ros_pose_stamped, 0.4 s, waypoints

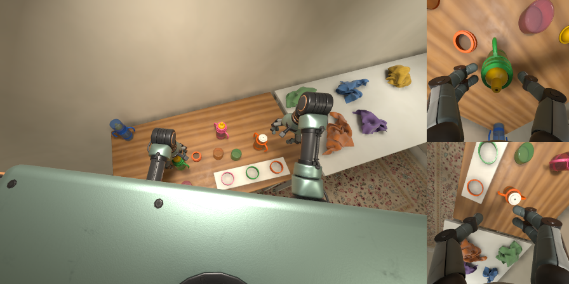R 468 -246 249, 7 2 -100, 64 77 6, 51, tips 0 -35 145, 12 33 146, -12 34 146. L 351 215 113, 0 0 -100, -90 43 0, 70, tips 0 44 145, 12 -43 147, -12 -43 146. Base. Camera 113 7 874, 42 5 -91, 12 -99 0
right_pose: {position: {x: 0.4680, y: -0.2457, z: 0.2485}, orientation: {x: 0.338, y: 0.940, z: 0.021, w: 0.029}}
right_gripper: {position: 0.0510}
right_thumb: {thumb_x: 0.0000, thumb_y: -0.0346, thumb_z: 0.1454}
right_index: {index_x: 0.0115, index_y: 0.0335, index_z: 0.1464}
right_middle: {middle_x: -0.0115, middle_y: 0.0336, middle_z: 0.1462}
left_pose: {position: {x: 0.3507, y: 0.2149, z: 0.1130}, orientation: {x: 0.533, y: -0.846, z: -0.001, w: 0.001}}
left_gripper: {position: 0.0696}
left_thumb: {thumb_x: 0.0000, thumb_y: 0.0440, thumb_z: 0.1452}
left_index: {index_x: 0.0115, index_y: -0.0426, index_z: 0.1468}
left_middle: {middle_x: -0.0115, middle_y: -0.0427, middle_z: 0.1464}
base: {forward: 0.0000, left: 0.0000, turn_left: 0.000}

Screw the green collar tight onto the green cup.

right_pose: {position: {x: 0.4682, y: -0.2457, z: 0.2483}, orientation: {x: 0.338, y: 0.940, z: 0.021, w: 0.029}}
right_gripper: {position: 0.0517}
right_thumb: {thumb_x: 0.0000, thumb_y: -0.0347, thumb_z: 0.1454}
right_index: {index_x: 0.0115, index_y: 0.0338, index_z: 0.1464}
right_middle: {middle_x: -0.0115, middle_y: 0.0339, middle_z: 0.1462}
left_pose: {position: {x: 0.3503, y: 0.2129, z: 0.1127}, orientation: {x: 0.856, y: -0.517, z: 0.001, w: -0.001}}
left_gripper: {position: 0.0701}
left_thumb: {thumb_x: 0.0000, thumb_y: 0.0443, thumb_z: 0.1452}
left_index: {index_x: 0.0115, index_y: -0.0430, index_z: 0.1468}
left_middle: {middle_x: -0.0115, middle_y: -0.0431, middle_z: 0.1464}
base: {forward: 0.0000, left: 0.0002, turn_left: 0.000}
